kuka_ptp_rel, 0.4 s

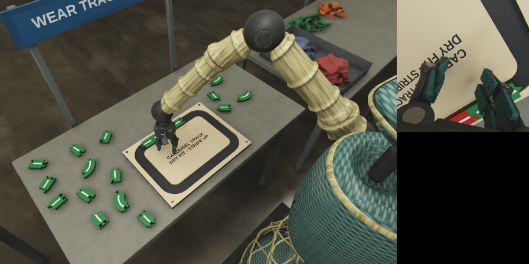R joints 136 -3 14 99 -13 -38 -80, 764 -76 67, 0 -1 -100, 98 21 0, 57. Torso joints 636. Base. Camera 330 549 1090, 26 -57 -78, -91 -41 0

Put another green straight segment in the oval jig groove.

PTP_REL {A1 -0.70, A2 -4.92, A3 7.72, A4 -1.59, A5 -3.48, A6 -1.36, A7 -6.48}
